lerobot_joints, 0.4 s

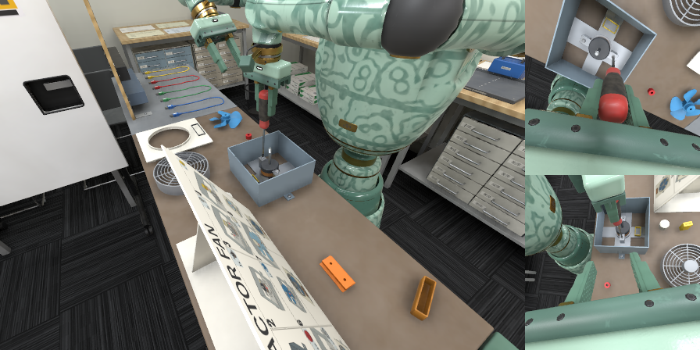R joints 90 87 -75 122 -79 89 -86, 356 -275 278, -4 64 -76, 100 5 -1, 50. L joints 103 -10 -95 88 -116 101 71, 361 -132 201, 1 -1 -100, 8 -100 1, 29. Torso joints 325. Base. Camera 759 293 491, -50 -55 -67, -74 68 -1
{"right_j1.pos": 89.6, "right_j2.pos": 86.6, "right_j3.pos": -75.3, "right_j4.pos": 122.1, "right_j5.pos": -78.5, "right_j6.pos": 89.2, "right_j7.pos": -86.5, "right_grip.pos": 45, "left_j1.pos": 103.5, "left_j2.pos": -10.0, "left_j3.pos": -94.5, "left_j4.pos": 88.2, "left_j5.pos": -116.2, "left_j6.pos": 101.4, "left_j7.pos": 71.0, "left_grip.pos": 26, "t1.pos": 324.9, "forward.pos": 0.0, "left.pos": 0.0, "turn_left.pos": 0.0}

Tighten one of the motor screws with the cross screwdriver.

{"right_j1.pos": 89.7, "right_j2.pos": 86.6, "right_j3.pos": -75.3, "right_j4.pos": 122.1, "right_j5.pos": -78.5, "right_j6.pos": 89.2, "right_j7.pos": -86.5, "right_grip.pos": 45, "left_j1.pos": 106.9, "left_j2.pos": -8.6, "left_j3.pos": -97.9, "left_j4.pos": 89.7, "left_j5.pos": -110.3, "left_j6.pos": 96.4, "left_j7.pos": 17.6, "left_grip.pos": 18, "t1.pos": 324.6, "forward.pos": -0.1, "left.pos": 0.0, "turn_left.pos": 0.0}
